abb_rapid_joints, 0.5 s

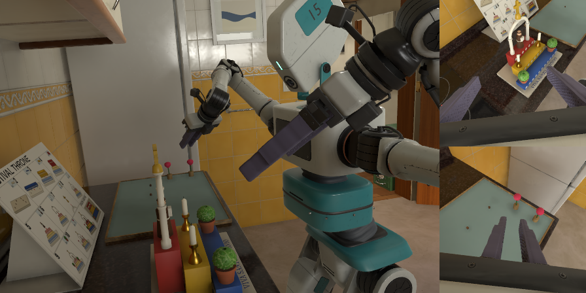R joints 148 43 -126 131 -88 109 134, 385 -356 181, 30 -70 -65, -92 -40 0, 25. L joints 96 84 -45 82 -58 103 -33, 411 437 311, 50 -59 -64, -76 -64 0, 128. Torso joints 303. Base. Camera 630 914 450, -27 -94 -22, -95 30 -8
T_ROB_R: MoveAbsJ [148.5,43.0,-126.4,130.7,-87.9,109.2,134.4], vmax, fine, tool0;
T_ROB_R: g_MoveTo 25.0;
T_ROB_L: MoveAbsJ [95.9,84.1,-44.6,81.9,-58.2,103.0,-32.7], vmax, fine, tool0;
T_ROB_L: g_MoveTo 128.0;
Set_torso [302.8];
Set_base [0.0,0.0,0.0];

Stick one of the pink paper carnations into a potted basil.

T_ROB_R: MoveAbsJ [150.7,58.5,-141.4,129.2,-99.0,114.8,135.4], vmax, fine, tool0;
T_ROB_L: MoveAbsJ [96.0,84.0,-44.5,81.8,-58.3,103.1,-32.6], vmax, fine, tool0;
